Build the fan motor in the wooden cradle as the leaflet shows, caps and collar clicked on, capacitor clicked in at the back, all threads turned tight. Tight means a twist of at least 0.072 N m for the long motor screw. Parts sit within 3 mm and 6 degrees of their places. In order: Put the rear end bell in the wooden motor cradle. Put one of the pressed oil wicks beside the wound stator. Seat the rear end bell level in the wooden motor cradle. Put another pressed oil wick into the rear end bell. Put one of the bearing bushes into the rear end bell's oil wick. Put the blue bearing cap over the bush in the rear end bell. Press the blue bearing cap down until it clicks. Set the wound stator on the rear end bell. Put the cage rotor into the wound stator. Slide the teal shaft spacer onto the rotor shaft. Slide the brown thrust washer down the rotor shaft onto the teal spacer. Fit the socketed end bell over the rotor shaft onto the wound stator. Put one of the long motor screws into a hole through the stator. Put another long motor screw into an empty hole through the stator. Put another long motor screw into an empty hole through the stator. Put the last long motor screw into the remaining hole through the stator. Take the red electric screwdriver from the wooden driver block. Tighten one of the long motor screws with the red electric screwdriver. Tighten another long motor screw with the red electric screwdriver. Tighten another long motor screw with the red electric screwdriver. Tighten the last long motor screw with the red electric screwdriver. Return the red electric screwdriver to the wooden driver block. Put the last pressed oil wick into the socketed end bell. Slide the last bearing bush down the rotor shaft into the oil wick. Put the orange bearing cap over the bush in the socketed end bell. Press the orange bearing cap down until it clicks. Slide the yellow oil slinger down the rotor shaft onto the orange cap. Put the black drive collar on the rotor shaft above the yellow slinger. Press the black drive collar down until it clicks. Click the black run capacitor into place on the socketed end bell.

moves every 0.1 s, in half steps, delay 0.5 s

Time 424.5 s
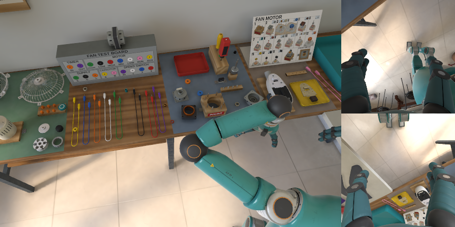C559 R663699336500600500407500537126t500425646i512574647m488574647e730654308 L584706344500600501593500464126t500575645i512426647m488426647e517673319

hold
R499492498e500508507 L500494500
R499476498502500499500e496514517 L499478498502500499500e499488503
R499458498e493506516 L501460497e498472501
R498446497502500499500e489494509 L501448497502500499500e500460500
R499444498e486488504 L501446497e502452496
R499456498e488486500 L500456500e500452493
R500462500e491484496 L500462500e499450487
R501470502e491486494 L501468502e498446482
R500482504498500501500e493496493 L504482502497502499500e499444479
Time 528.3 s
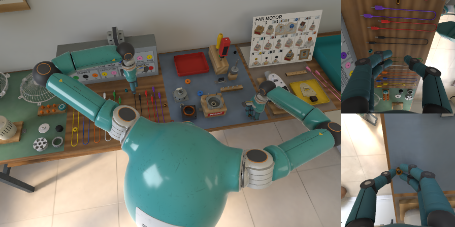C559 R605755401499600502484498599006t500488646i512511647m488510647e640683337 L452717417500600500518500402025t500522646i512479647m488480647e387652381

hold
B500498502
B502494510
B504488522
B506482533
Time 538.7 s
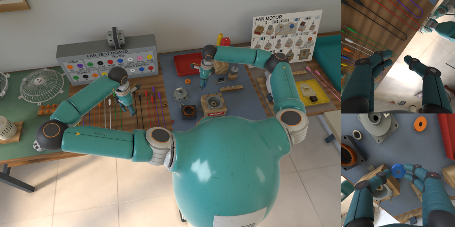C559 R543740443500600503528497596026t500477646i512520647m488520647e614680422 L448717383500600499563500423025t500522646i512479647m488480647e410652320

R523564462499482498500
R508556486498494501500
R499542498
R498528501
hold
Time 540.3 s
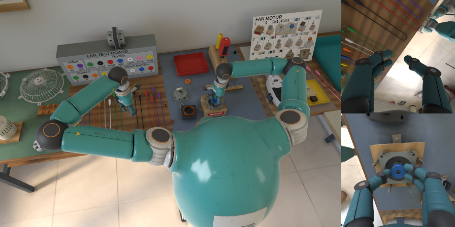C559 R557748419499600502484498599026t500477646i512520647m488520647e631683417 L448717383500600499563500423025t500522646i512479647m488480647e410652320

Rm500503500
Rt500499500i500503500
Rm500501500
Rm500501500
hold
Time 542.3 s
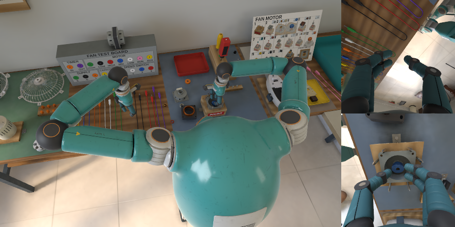C559 R557746420499600502484498599024t500479645i512521646m488520646e632683417 L448717383500600499563499423025t500522646i512479647m488480647e410652320

Rt500503500i500498500m500498500
Rt500500501i500499501
Rt500503499i500498500
Rt500502500i500498500m500497500
Rt500502499m500499499
Rt500503499i500498499m500498499
Rt500500501i500499500m500500501
Rt500502499i500498499m500498500
Rt500502500
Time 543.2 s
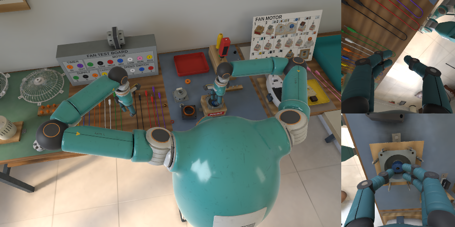C559 R558746420499600502484498599015t500484645i512516646m488517646e632683417 L448717383500600499563499423025t500522646i512479647m488480647e410652320

Rt500501500i500501500m500499500
R501500502t500502500i500499500m500499500
R503500501t500498501i500502501m500501501
Rt500502499i500499500m500498499
Rt500501501i500499501m500498501
Rt500501500i500499500m500499500
Rt500502500i500498500m500498500
Rt500504500i500495500m500495500
R500502500
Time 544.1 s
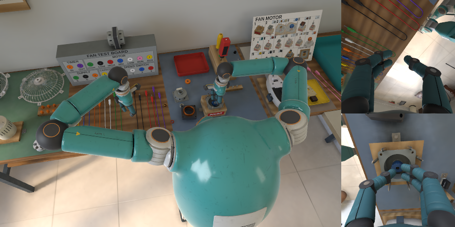C559 R558746420499600502484498599011t500487645i512514646m488515646e632683417 L448717383500600499563499423025t500522646i512479647m488480647e410652320

R501504502t500504500i500496500m500495500
R500510500t500504500i500495500m500495500
R497514499i500495500m500495500
R494510499t500499500i500499500m500499500
R493504497t500503499i500498499m500497499
R492502498t500504499i500498499
R492502498m500497499
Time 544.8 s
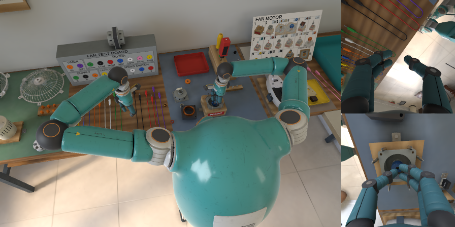C559 R558747420499600502484498599000t500492645i512509646m488509647e632683417 L448717383500600499563499423025t500522646i512479647m488480647e410652320

R492498498
R493492497t500502499m500498499
R497490499t500499500i500501500m500500499
R502492499t500496500i500502500m500502500
Rt500490500i500508500m500509500
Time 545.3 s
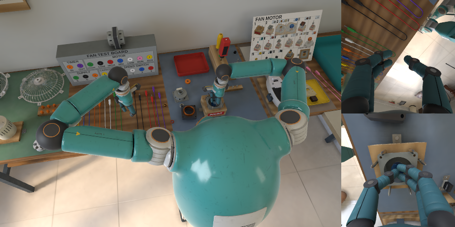C559 R557749419499600502484498599000t500495645i512506646m488505646e631684417 L448717383500600499563500423025t500522646i512479647m488480647e410652320

R503498501t500494500i500504500m500505500
Rt500491500i500509500m500509500
R503498501t500496500i500504500m500505500
R503498501t500492500i500508500m500508500
R503498501t500496500i500505500m500505500
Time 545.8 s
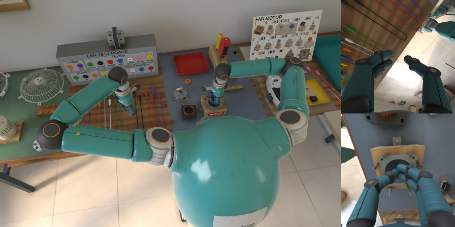C559 R555748419499600502484498599000t500494645i512506646m488505646e630684418 L448717383500600499563500423025t500522646i512479647m488480647e410652320

R503498501t500493500i500507500m500507500
R503498501
R503498501t500494500i500506500m500506500
R503498501
Rt500496500i500504500m500504500
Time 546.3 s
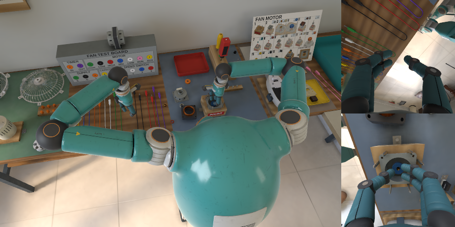C559 R556747419499600502484498599014t500483645i512515646m488515646e631683417 L448717383500600499563499423025t500522646i512479647m488480647e410652320

R501500502
hold
hold
hold
R500496500t500499500i500501500m500501500
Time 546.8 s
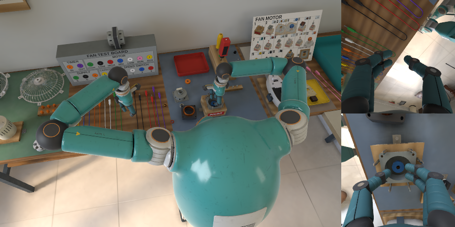C559 R557746419499600502484498599031t500475645i512523646m488524646e631683417 L448717383500600499563499423025t500522646i512479647m488480647e410652320

R501492497t500497500i500504500m500503500
R503492489
R503496479t500496500i500505500m500505500
R503498475t500496500e500492500
R503500475t500495500i500504500m500505500
R504502476i500504500m500504500
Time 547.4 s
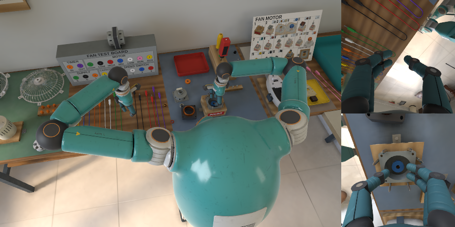C559 R557746419499600502484498599036t500473645i512526646m488526646e632683417 L448717383500600499563499423025t500522646i512479647m488480647e410652320

R505506478t500496500i500504500m500504500
R504516483
R501524490m500502500
R500522496
R499516498
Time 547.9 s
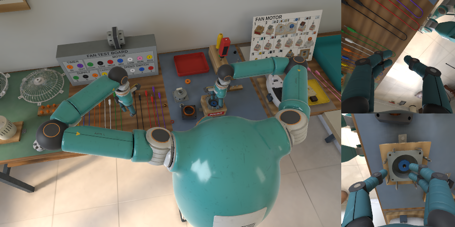C559 R558745414499600502484498599047t500467645i512532646m488531646e632681417 L448717383500600499563499423025t500522646i512479647m488480647e410652320

R500512500
R500510500
R500512500
R500514500
R500516500i500502501
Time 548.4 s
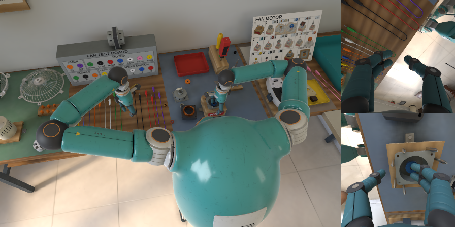C559 R558749411499600502484498599054t500464645i512535646m488535646e632684417 L448717383500600499563499423025t500522646i512479647m488480647e410652320

R502520499m500502501
hold
Ri500504502m500503502
R501518497m500504502
Ri500504502
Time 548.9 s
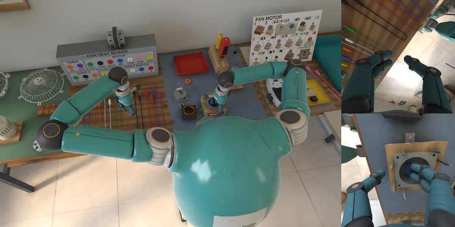C559 R558751411499600503484497599054t500463645i512534646m488535646e632686417 L448717383500600500563500423025t500522646i512479647m488480647e410652320

Ri500505502m500504502
R502522499m500504503
R502526499i500505503m500504503
R502530499
R502534499m500505503
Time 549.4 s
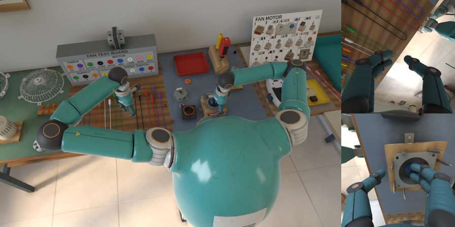C559 R558752411499600505484495599054t500463645i512534645m488534645e632686417 L448717383500600499563499423025t500522646i512479647m488480647e410652321

Ri500507502m500506503
R502534496
Ri500508502m500507503
Ri500509502m500507503
R502532499m500507503
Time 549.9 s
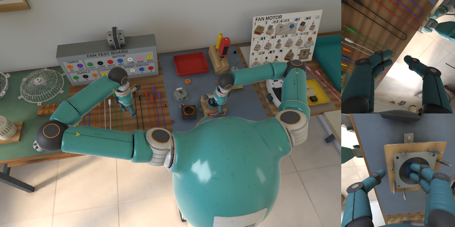C559 R558752411499600506484494598053t500463645i512534646m488534646e632686417 L448717383500600500563500423025t500522646i512479647m488480647e410652321

R502520499i500509503m500508504
R502502499i500509503
R503470501
R500440504t500498501i500508501m500507502
R493426500t500498500i500498498m500499498
R483436496497500499500t500498500i500503498m500507497
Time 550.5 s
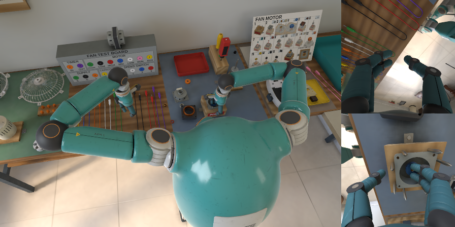C559 R558752411499600507484493598054t500463645i512534646m488535646e632686417 L448717383500600499563500423025t500522646i512479647m488480647e410652321

R470458497497502499500t500508498i500496498m500499497
R457480499497504499500t500495500i500501499m500501498e453484515
R450492498499506498500m500498499e446492515
R448496499499506498500t500491501
R448496499500506500500t500493500i500504500m500503500
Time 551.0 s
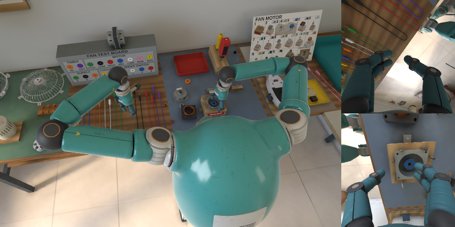C559 R558741411499600503484497599063t500462646i512543648m488542649e632680417 L448716384500600500563500423025t500522646i512479647m488480647e410652320

R450500498500506500500
R450498498500504500500t500495500i500505500m500505500
R450500498498504501500
R450506498498506501500t500495500i500505500m500506500
R451510497500506500500m500504500
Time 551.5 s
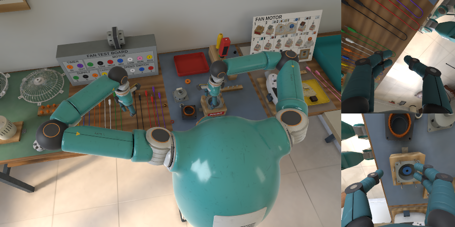C559 R547734411500600502487498599067t500458645i512542647m488542646e620677421 L448716384500600500563500423025t500522646i512479647m488480647e410652320

R454518498500504500500t500494500i500506500m500506500
R457528499500504500500t500497500i500503500m500503500
R467538499498506501500t500495500i500506500m500505500
R478540499498506501500t500498500i500502500m500502500
R489536497t500496500i500504500m500504500
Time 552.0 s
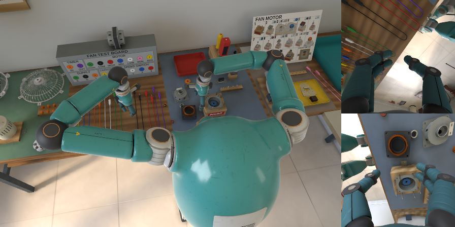C559 R533734410500600501493499600079t500451645i512548647m488548646e606678422 L448717383500600500563500423025t500522646i512479647m488480647e410652320

R494524499
R500514500
R500504500
hold
hold
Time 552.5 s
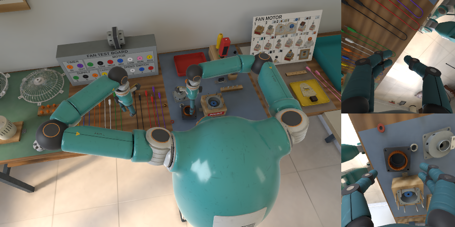C559 R523742410501600500497500600092t500445645i512554647m488554646e596682422 L448717383500600499563500423025t500522646i512479647m488480647e410652320

hold
R500512500
R501524502
R501540502500498500500e499516498
R500548500t500503500m500499500
R500542500t500502500i500498500m500498500
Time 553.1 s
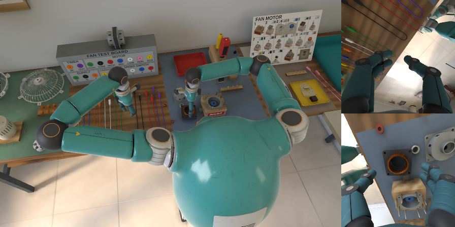C559 R522745410500600500498500600097t500442646i512556647m488556647e595684421 L448717383500600499563500423025t500522646i512479647m488480647e410652320

R500528500t500504500i500496500m500496500
R500522500t500504500i500498500m500497500
R500520500t500510501i500494501m500494501
R500516500t500499500i500499500m500498500
R500512500t500505500i500493500m500493500
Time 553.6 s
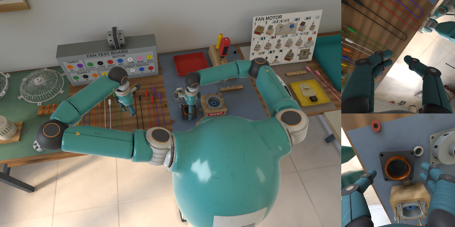C559 R522754410500600500497500600095t500444645i512556647m488556646e595688421 L448717383500600499563499423025t500522646i512479647m488480647e410652320

Rt500513500i500488500m500487500
Rt500521498i500483499m500483499
Rt500497500i500501500m500499500
Rt500505500i500496500m500494500
Rt500514499i500489499m500487499
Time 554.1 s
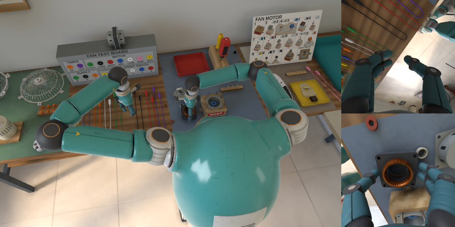C559 R522759410500600500497500600085t500449646i512552647m488551647e595691420 L448717383500600499563500423025t500522646i512479647m488480647e410652320

Rt500523497i500483498m500482498
hold
Rt500525497i500481498m500480498
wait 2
R500486500
R500466500
R504432502501496502500
R511402503501494502500
R526394508500494500500e527436509
R540402511500494500500e539438506
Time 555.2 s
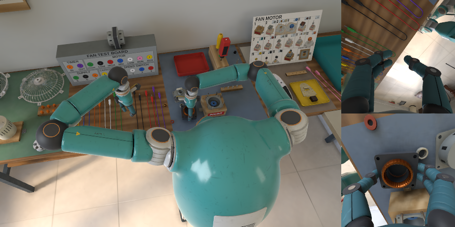C559 R522760410500600500497500600076t500452645i512545647m488545647e595692420 L448717383500600499563500423025t500522646i512479647m488480647e410652320

R558416518500492500500e560450503
R573430523500492500500e574460499
R587450526500494500500e589472492
R592468527500494500500e595482486
R590498527500494500500e589496480
